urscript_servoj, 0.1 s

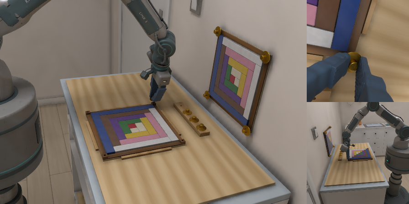R joints 5 47 95 23 41 -22, 619 15 861, 0 26 -97, 1 97 26, 14. Torso joints 200. Base. Camera 172 -997 1446, 35 80 -49, 93 -37 6
servoj([0.0833, 0.8235, 1.6531, 0.4017, 0.7236, -0.3866])
rq_move(214)
set_torso([0.200])
set_base([0.000, 0.000, 0.0000])

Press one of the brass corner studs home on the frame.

servoj([0.0824, 0.8266, 1.6583, 0.4052, 0.7164, -0.3899])
rq_move(229)
set_base([0.000, 0.000, -0.0001])
